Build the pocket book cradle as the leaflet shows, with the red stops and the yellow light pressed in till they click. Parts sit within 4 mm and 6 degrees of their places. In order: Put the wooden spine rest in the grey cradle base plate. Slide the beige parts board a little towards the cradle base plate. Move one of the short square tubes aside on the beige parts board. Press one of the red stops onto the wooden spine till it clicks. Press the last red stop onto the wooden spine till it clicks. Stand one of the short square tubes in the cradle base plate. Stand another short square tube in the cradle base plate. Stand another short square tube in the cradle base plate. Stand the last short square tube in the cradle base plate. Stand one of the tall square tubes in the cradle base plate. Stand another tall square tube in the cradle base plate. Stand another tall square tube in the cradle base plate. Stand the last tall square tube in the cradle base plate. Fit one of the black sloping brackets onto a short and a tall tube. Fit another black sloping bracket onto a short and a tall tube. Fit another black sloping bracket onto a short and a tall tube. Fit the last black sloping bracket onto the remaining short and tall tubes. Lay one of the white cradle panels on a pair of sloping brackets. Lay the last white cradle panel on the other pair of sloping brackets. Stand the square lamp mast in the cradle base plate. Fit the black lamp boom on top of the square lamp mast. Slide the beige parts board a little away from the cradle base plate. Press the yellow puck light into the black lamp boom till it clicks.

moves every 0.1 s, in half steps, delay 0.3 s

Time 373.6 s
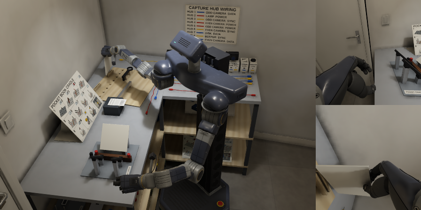C536 R385767783490566574403476508001t515536624i523551625m506553625r490542556l478542551e466747687 L448771472466580549594528519038t515479625i523427626m506426625r490460566l479461559e528785497

R515476401504494497500e516582464
R521472396503494495500e497578452
R520472394503494495500e483568446
R519472397503494495500e474558442
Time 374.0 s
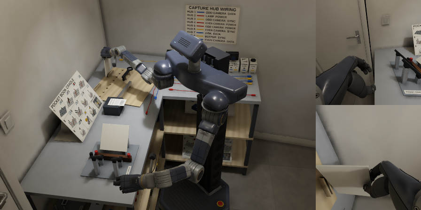C536 R386763770488565575403477504001t515537624i523551625m506553625r490543555l478542551e473759686 L448771472466580549594528519038t515479625i523427626m506426625r490460566l479461559e528785497

R519474397501494496500e472548442
R521474396501492496500e485536456
R518476395503490493500
R518476395503488493500
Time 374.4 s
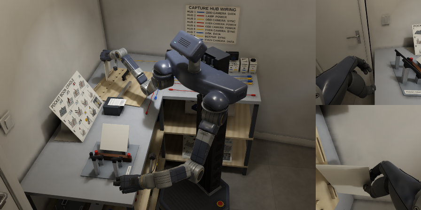C536 R390757747486563576402479499001t515537624i523551625m506553625r490543556l478542551e470774674 L448771472466580549594528519038t515479625i523427626m506426625r490460566l479461559e528785497

R516474393503484493500
R516476393505480493500
R514476391505478493500
R514476393504476491500
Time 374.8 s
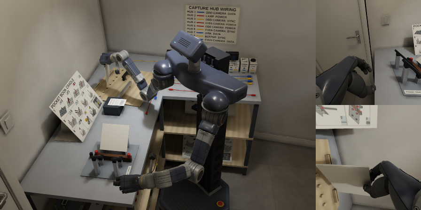C536 R393752724482562576402483491000t515537624i523551625m506553625r490543556l478542551e469781667 L448771472466580549594528519038t515479625i523427626m506426625r490460566l479461559e528785497

R514476393504474491500
R514478393504470491500
R516478393506466491500e487488507
R514476393506464491500e482482510
